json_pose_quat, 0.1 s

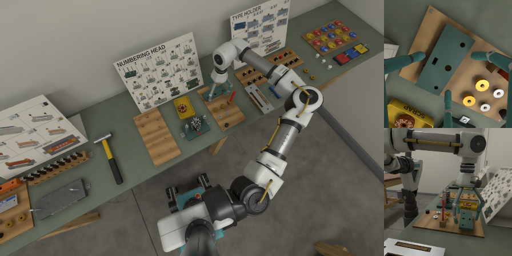R 597 -345 38, 0 0 -100, -99 -14 0, 96, tips 0 -55 200, 47 27 199, -47 27 200. Camera 142 -29 869, 34 -12 -93, -35 -94 0
{"arm": {"position": [0.597, -0.345, 0.038], "rotation": [0.001, 0.755, -0.656, 0.001], "gripper": 0.096, "thumb": [0.000, -0.055, 0.200], "index": [0.047, 0.027, 0.199], "middle": [-0.047, 0.027, 0.200]}}

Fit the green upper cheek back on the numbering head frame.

{"arm": {"position": [0.597, -0.346, 0.028], "rotation": [0.000, 0.755, -0.656, 0.001], "index": [0.047, 0.028, 0.199], "middle": [-0.047, 0.027, 0.199]}}
